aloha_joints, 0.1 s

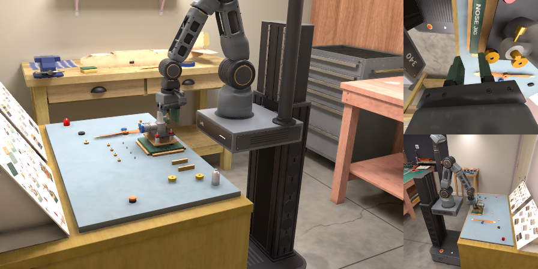R joints 3 7 144 0 29 72, 329 -16 97, 0 0 -100, 97 25 0, 31. Torso joints 532. Base. Camera 851 1285 550, -42 -84 -34, -90 44 2
[0.058, 0.125, 2.510, 0.002, 0.507, 1.257, 0.33, 0.532, 0.000, 0.000, 0.000]

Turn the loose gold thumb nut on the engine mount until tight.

[-0.036, 0.113, 2.527, 0.002, 0.497, 1.352, 0.33, 0.532, 0.000, 0.000, 0.000]
